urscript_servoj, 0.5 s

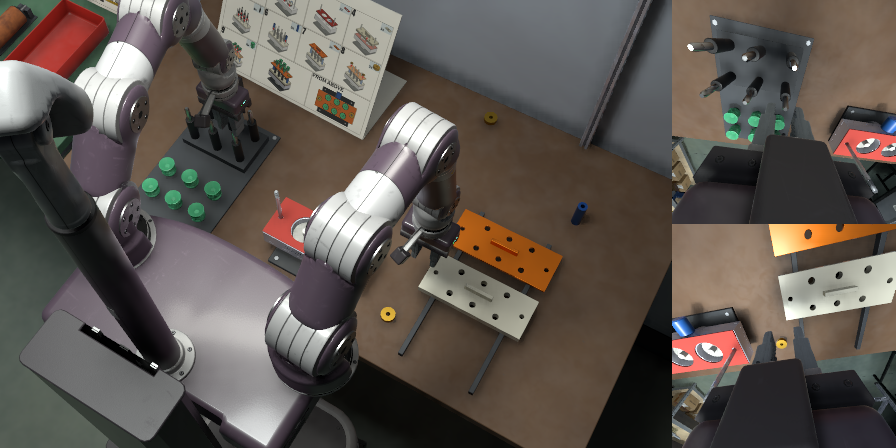R joints 4 35 37 98 2 10 -7, 396 -213 141, -1 1 -100, 1 -100 -1, 28. L joints 12 43 27 90 0 20 -12, 448 269 152, 0 0 -100, 0 -100 0, 25. Torso joints 918. Base. Camera -250 -457 1573, 38 26 -89, 52 -85 -3
servoj([0.0781, 0.6195, 0.6427, 1.7017, 0.0426, 0.1826, -0.1273]) # right
rq_move(179) # right
servoj([0.2044, 0.7483, 0.4768, 1.5698, 0.0064, 0.3461, -0.2076]) # left
rq_move(186) # left
set_torso([0.918])
set_base([0.000, 0.000, 0.0000])

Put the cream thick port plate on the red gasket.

servoj([0.3216, 0.8732, 0.5984, 1.4580, -0.0035, 0.2103, -0.3245]) # right
